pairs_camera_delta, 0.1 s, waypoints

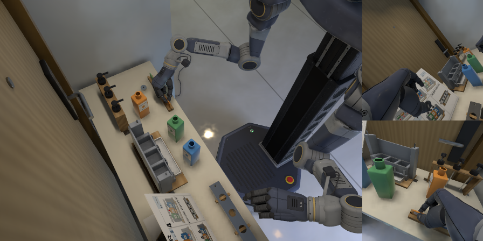R -59 -90 1219, 21 76 61, -87 43 -23, 0, tips 15 41 124, 17 53 126, 6 44 67, -9 40 60, -21 40 54. L 203 224 795, -56 32 77, 81 41 41, 26, tips 15 -19 124, 15 -75 125, 6 -43 74, -10 -41 66, -21 -39 60. Base. Camera 1058, -1 -50 -87

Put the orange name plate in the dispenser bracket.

R: position x=+0 y=-5 z=-12 rotation rx=+0.0 ry=+0.0 rz=-0.1 thumb thumb_x=+3 thumb_y=+20 thumb_z=-9 index index_x=+3 index_y=-22 index_z=-10 middle middle_x=+0 middle_y=+0 middle_z=-3 ring ring_x=+0 ring_y=+1 ring_z=-3 little little_x=+0 little_y=+1 little_z=-2 | L: position x=-1 y=+0 z=+0 grip=+1 thumb thumb_x=+0 thumb_y=+0 thumb_z=+0 index index_x=+0 index_y=+0 index_z=+0 middle middle_x=+0 middle_y=+0 middle_z=+0 ring ring_x=+0 ring_y=+0 ring_z=+0 little little_x=+0 little_y=+0 little_z=+0 | base forward=+0 left=+0 turn_left=+0.0
